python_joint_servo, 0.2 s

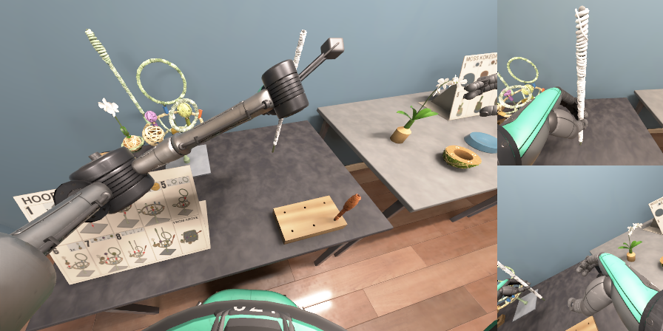R joints 10 43 47 119 85 -91 47, 408 -380 486, 29 79 -54, 94 -34 0, 53, tips 15 13 124, 24 81 125, 7 81 125, -10 40 66, -21 39 59. L joints 65 11 -62 105 11 -98 106, 539 -72 377, 41 -41 -82, -83 -55 -14, 1, tips 16 -39 124, 24 -52 125, 5 -58 125, -10 -43 56, -22 -42 51. Torso joints 305. Base. Head 3 45. Camera 110 3 638, 66 3 -75, 4 -100 0
right.servo_j([0.179, 0.745, 0.813, 2.073, 1.479, -1.585, 0.829])
right.gripper.move(0.053)
right.move_thumb(0.015, 0.013, 0.124)
right.move_index(0.024, 0.081, 0.125)
right.move_middle(0.007, 0.081, 0.125)
right.move_ring(-0.010, 0.040, 0.066)
right.move_little(-0.021, 0.039, 0.059)
left.servo_j([1.141, 0.196, -1.078, 1.826, 0.192, -1.707, 1.857])
left.gripper.move(0.001)
left.move_thumb(0.016, -0.039, 0.124)
left.move_index(0.024, -0.052, 0.125)
left.move_middle(0.005, -0.058, 0.125)
left.move_ring(-0.010, -0.043, 0.056)
left.move_little(-0.022, -0.042, 0.051)
torso.move(0.305)
base.move(0.000, 0.000, 0.000)
head.move(0.044, 0.784)

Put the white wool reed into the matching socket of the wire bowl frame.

right.move_middle(0.007, 0.082, 0.125)
left.servo_j([1.204, 0.218, -1.030, 1.752, 0.214, -1.724, 1.812])
left.gripper.move(0.000)
left.move_thumb(0.015, -0.059, 0.116)
left.move_index(0.022, -0.045, 0.122)
left.move_middle(0.005, -0.046, 0.120)
left.move_ring(-0.010, -0.042, 0.056)
left.move_little(-0.022, -0.041, 0.051)
head.move(0.045, 0.782)
